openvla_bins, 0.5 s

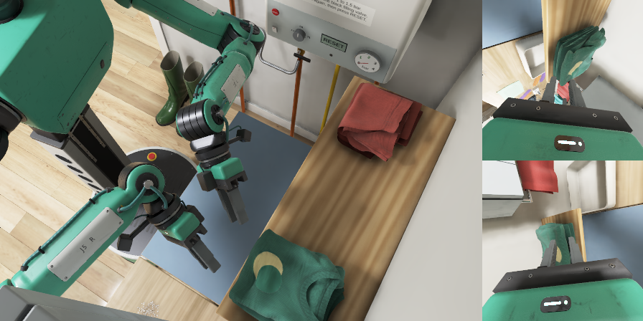R -62 199 802, 56 77 31, -51 2 86, 25. L -7 113 839, 35 92 19, 50 -1 -87, 26. Base. Camera 2142, -6 -40 -91

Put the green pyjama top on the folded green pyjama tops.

130 122 119 121 103 102 74 124 119 135 132 128 121 61 128 128 128
